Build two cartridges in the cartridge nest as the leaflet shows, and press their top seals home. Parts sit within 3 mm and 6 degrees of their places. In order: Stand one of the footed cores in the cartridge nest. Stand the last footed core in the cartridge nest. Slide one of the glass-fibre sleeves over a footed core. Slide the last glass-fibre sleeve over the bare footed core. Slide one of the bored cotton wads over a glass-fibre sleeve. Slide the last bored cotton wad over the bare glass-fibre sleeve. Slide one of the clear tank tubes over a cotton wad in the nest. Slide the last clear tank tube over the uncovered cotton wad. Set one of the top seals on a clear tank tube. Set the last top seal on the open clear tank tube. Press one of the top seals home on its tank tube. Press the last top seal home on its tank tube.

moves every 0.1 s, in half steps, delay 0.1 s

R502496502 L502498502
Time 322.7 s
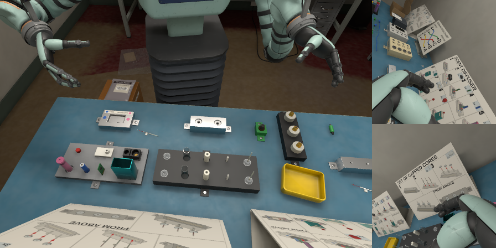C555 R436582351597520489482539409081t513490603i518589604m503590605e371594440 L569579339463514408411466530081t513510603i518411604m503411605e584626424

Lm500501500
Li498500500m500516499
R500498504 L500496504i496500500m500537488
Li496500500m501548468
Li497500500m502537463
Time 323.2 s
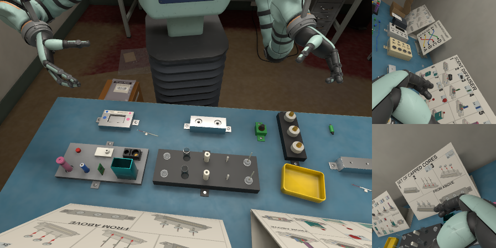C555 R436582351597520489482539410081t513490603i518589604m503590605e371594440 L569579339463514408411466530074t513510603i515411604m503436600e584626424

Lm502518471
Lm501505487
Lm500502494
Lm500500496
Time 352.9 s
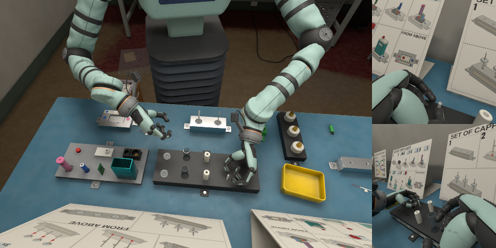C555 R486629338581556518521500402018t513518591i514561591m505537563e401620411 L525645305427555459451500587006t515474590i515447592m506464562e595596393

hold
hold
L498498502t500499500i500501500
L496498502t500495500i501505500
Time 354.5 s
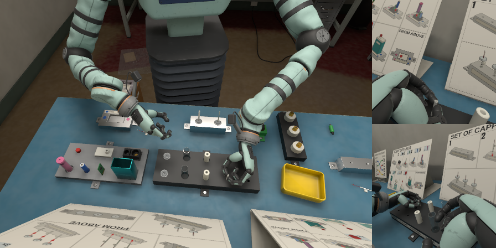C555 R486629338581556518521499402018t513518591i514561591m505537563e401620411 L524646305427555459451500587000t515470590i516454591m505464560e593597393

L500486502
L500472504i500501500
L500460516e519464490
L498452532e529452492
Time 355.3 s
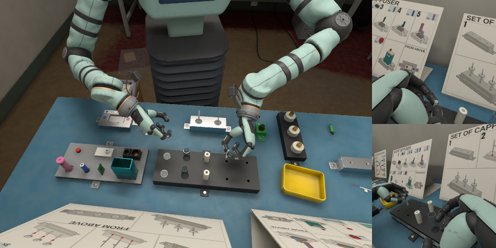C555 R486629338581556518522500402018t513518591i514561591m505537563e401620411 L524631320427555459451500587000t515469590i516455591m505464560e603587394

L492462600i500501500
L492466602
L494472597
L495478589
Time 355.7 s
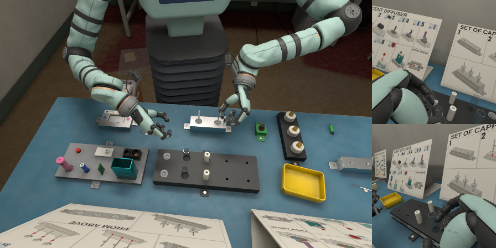C555 R486629338581556518522500402018t513518591i514561591m505537563e401620411 L523623341427555459451500587000t515469590i516455592m505464560e611584400

L496490565
L497504539
L496510519
L499512506m500500501
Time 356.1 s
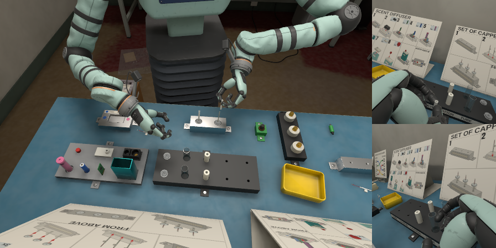C555 R486629338581556518521499402018t513518591i514561591m505537563e401620411 L522623353427555459451500587000t515469590i516455592m505464560e613586404

hold
hold
hold
L498502502
L498504502
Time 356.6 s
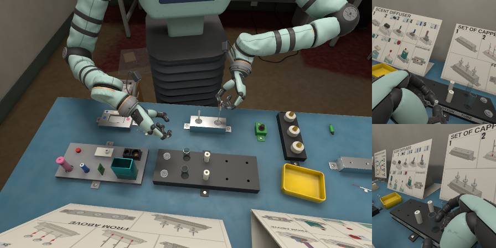C555 R486629338581556518521499402018t513518591i514561591m505537563e401620411 L522624354427555459451500587000t515469590i516455592m505464560e613587405

Lm500500501
hold
L500498502
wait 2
L498498502
L498500502
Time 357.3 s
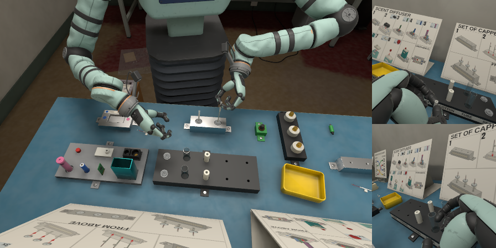C555 R486629338581556518521499402018t513518591i514561591m505537563e401620411 L522625354427555459451500587000t515469590i516455592m505464561e613588405

L500504502
L500508502
hold
hold
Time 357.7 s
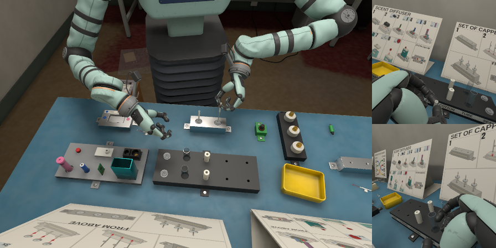C555 R486629338581556518521500402018t513518591i514561591m505537563e401620411 L522627354427555459451500587000t515469590i516455592m505464561e613589406

hold
hold
hold
L498498502
hold
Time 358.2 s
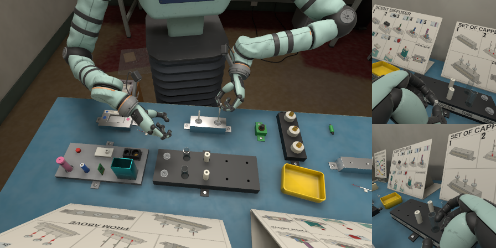C555 R486629338581556518521500402018t513518591i514561591m505537563e401620411 L522627354427555459451500587000t515469590i516455592m505464561e613589406

hold
hold
L500506502
L500516502
L500526502
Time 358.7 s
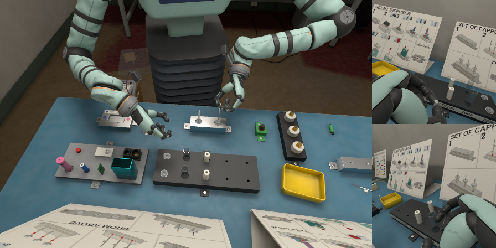C555 R486629338581556518521499402018t513518591i514561591m505537563e401620411 L522628354427555459451500587000t515469590i516455592m505464561e612590406

L500532502
L500526504
L500520504
L500514502
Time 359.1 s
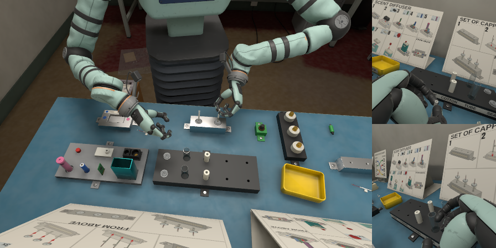C555 R486629338581556518521500402018t513518591i514561591m505537563e401620411 L522634354427555459451500587000t515469590i516455592m505464561e612593408

L500508500
hold
hold
hold
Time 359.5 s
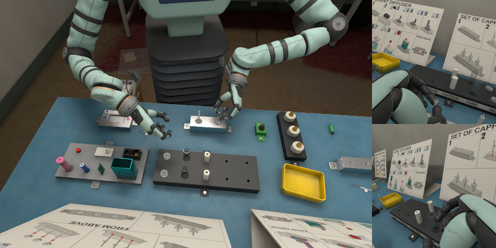C555 R486629338581556518521500402018t513518591i514561591m505537563e401620411 L522637354427555459451500587000t515469590i516455592m505464561e611595408

hold
Lt501500500i500501500
Lt500501500i500499500
Lt500502500i500498500
Lt500503500i500497500
Lt500504500i500496500
Lt499508501i498490500
Lt499509501i498489500m500500501
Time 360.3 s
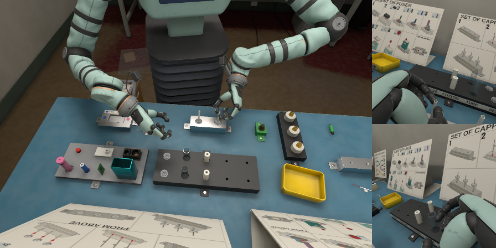C555 R486629338581556518521500402018t513518591i514561591m505537563e401620411 L522637354427555459451500587002t515472591i516452592m505464561e611595408

hold
Lt500503499
Lt500501499
hold
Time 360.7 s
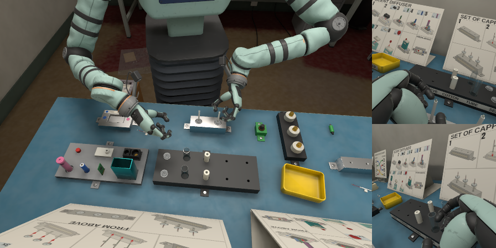C555 R486629338581556518521500402018t513518591i514561591m505537563e401620411 L522637354427555459451500587016t514480590i514441592m505464562e611595408

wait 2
L502490504
L507478507
L512468499500502500500
L512460484500506500500
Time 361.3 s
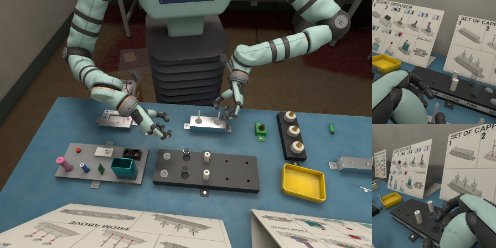C555 R486629338581556518521499402018t513518591i514561591m505537563e401620411 L523634354427555459451500587016t514480590i514441592m505464562e612593408

L507472459500510498500
L495496426502514496500
L485514407502516496500
L478526404502518496500
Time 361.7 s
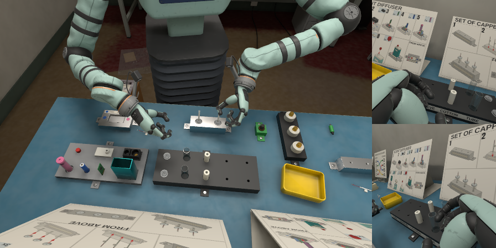C555 R486629338581556517521499402018t513518591i514561591m505537563e401620411 L523631342425557466459500591016t514480590i514441592m505464562e613586404

L471536413502518496500
L465540424502516496500e441494441
L463536444500510498500e441488443
L466528470500504498500e451498464
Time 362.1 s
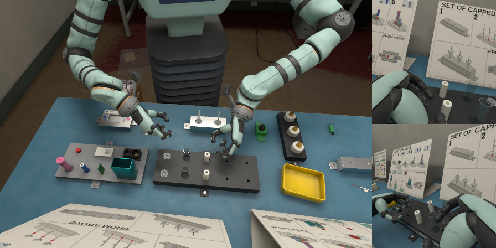C555 R486629338581556518521500402018t513518591i514561591m505537563e401620411 L515639323423559477471500596016t514480590i514441592m505464562e602585392

L475520491e468508482
L484510498e481510492
L492504501
L498500502
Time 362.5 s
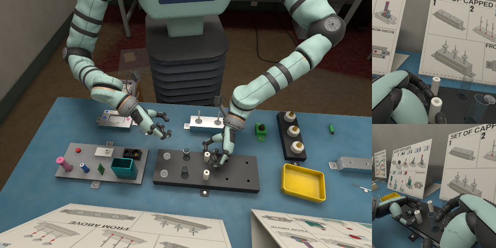C555 R486629338581556518521499402018t513518591i514561591m505537563e401620411 L510644321423559477472500596016t514480590i514441592m505464562e595586387

hold
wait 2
L500496502t501495500i501505500
Lt501490500
Lt501493500i501505500
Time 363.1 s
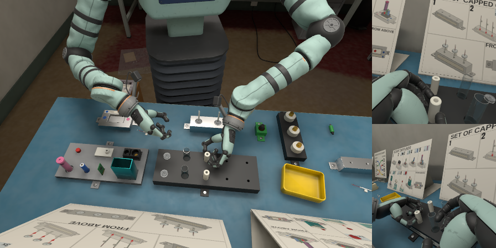C555 R486629338581556518521499402018t513518591i514561591m505537563e401620411 L510644321423559477472500596015t514480590i514441592m505464562e594586387

Lt500498500i501505500
Li500505500
Lt499501500
Lt500498500
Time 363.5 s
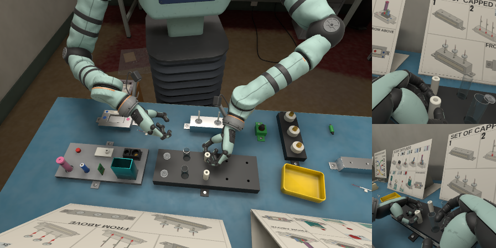C555 R486629338581556518521500402018t513518591i514561591m505537563e401620411 L510644321423559477472500596006t515474591i515448592m505464562e594586387

Lt500500499i500502499
L500490502m500500498
L500478502t500499499i501503499
L499462510500494500500m500500498
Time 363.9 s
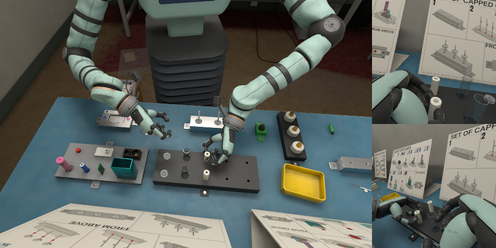C555 R486629338581556518521500402018t513518591i514561591m505537563e401620411 L510643321423559477472500596006t515475590i515449592m505464562e594585387

L497444525500482500500m500500498
L495438541500472500500
L490442554500466500500t500498499
L489452560500464500500i500502499m500500499
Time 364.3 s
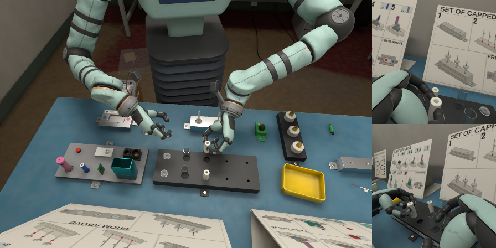C555 R486629338581556518522500402018t513518591i514561591m505537563e401620411 L510633325426559468460500592005t515475590i516450592m505464559e596579385

L489460560500464500500
L489466562500464500500
L488468566500464500500e444488468
L486472570500464500500e429480462
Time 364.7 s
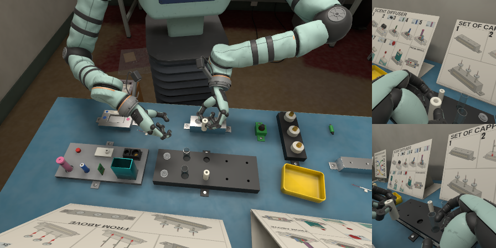C555 R486629338581556518521499402018t513518591i514561591m505537563e401620411 L509624338438559449437500577005t515474590i515450592m505464558e591577382

L487478574500466500500e413472460
L490494564500472500500
L493510545500480500500
L495518527500488500500
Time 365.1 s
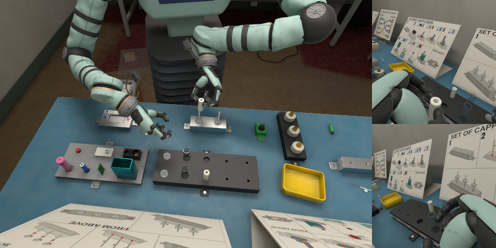C555 R486629338581556518521500402018t513518591i514561591m505537563e401620411 L507620352451559436420499560005t515474590i515450592m505464558e574572374

L499516510
L502508504
hold
L500498502
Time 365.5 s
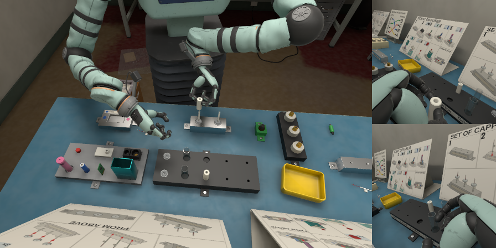C555 R486629338581556518521500402018t513518591i514561591m505537563e401620411 L507624355455559433417499556005t515474590i515450592m505464558e569573373

hold
hold
L502502502
L502506502
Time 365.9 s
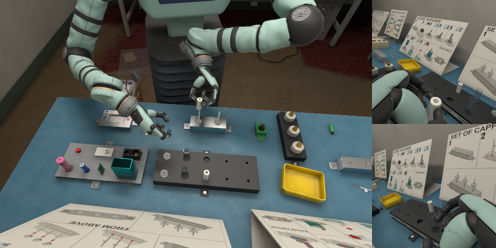C555 R486629338581556518521499402018t513518591i514561591m505537563e401620411 L506624355455559433417499556005t515474590i515450592m505464558e569573373

L502508502
L502512502
L502520502
L500526504
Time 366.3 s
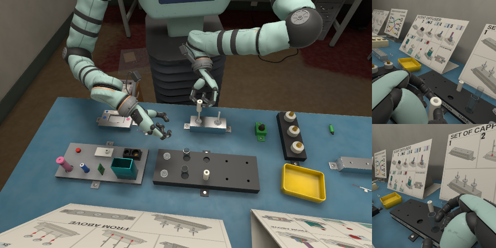C555 R486629338581556518521500402018t513518591i514561591m505537563e401620411 L507627355455559433417499556005t515474590i515450592m505464558e569575374

L500534504
L502538502
L502532502e501526510
L502526504
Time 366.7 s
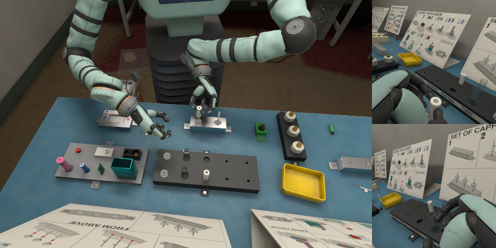C555 R486629338581556518521500402018t513518591i514561591m505537563e401620411 L506634354455559433417499556005t515474590i515450592m505464558e569582376

L500516504
L500508502
L502504502
hold
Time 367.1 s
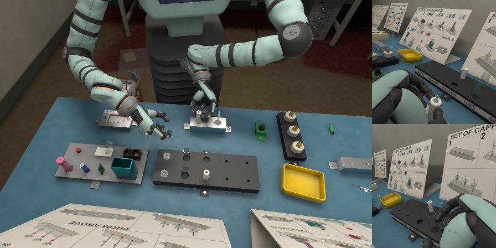C555 R486629338581556518521499402018t513518591i514561591m505537563e401620411 L506639355455559433417499556005t515474590i515450592m505464558e569585377

hold
hold
hold
hold
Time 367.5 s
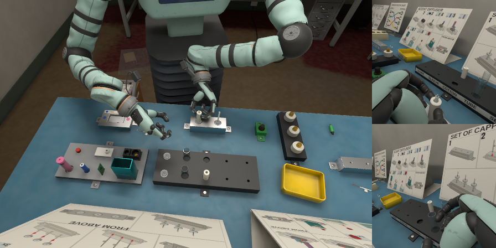C555 R486629338581556518521499402018t513518591i514561591m505537563e401620411 L507639355455559433417499556005t515474590i515450592m505464558e569586377

hold
hold
hold
hold
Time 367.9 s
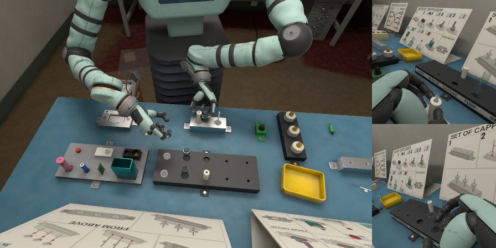C555 R486629338581556518521499402018t513518591i514561591m505537563e401620411 L507639355455559433417499556005t515474590i515450592m505464558e569586377

hold
hold
hold
hold
